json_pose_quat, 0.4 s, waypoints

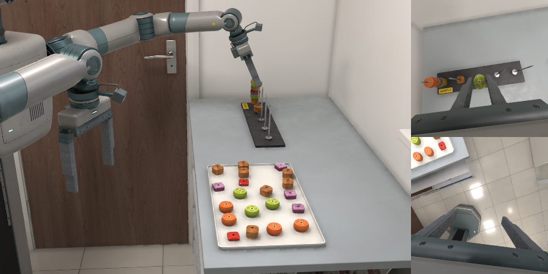R 486 -190 1075, 0 0 -100, 0 -100 0, 128. L 542 801 1003, 36 18 -92, 46 -89 1, 37. Base. Camera 1161 -1058 1644, -37 83 -41, 91 41 0
{"right": {"position": [0.486, -0.190, 1.075], "rotation": [0.001, 1.000, 0.000, -0.001], "gripper": 0.128}, "left": {"position": [0.542, 0.801, 1.003], "rotation": [0.045, -0.951, -0.231, -0.201], "gripper": 0.037}, "base": [0.000, 0.000, 0.000]}

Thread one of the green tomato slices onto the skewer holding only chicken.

{"right": {"position": [0.486, -0.191, 1.075]}, "left": {"position": [0.518, 0.898, 1.006], "rotation": [0.050, -0.950, -0.233, -0.202]}}
